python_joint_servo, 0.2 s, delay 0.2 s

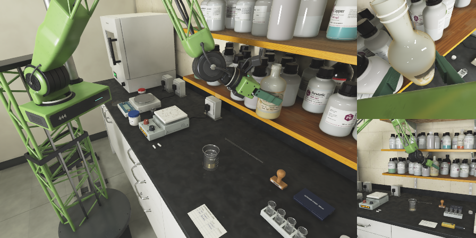R joints -7 41 112 -33 -39 16, 981 197 386, 78 44 -45, 49 -87 0, 72. Torso joints 918. Base. Camera 1022 -486 673, -44 74 -50, 87 49 -4
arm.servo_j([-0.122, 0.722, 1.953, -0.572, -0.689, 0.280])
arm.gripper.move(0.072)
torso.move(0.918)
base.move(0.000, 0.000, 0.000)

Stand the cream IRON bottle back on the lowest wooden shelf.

arm.servo_j([-0.167, 0.803, 1.742, -0.607, -0.568, 0.371])
arm.gripper.move(0.065)
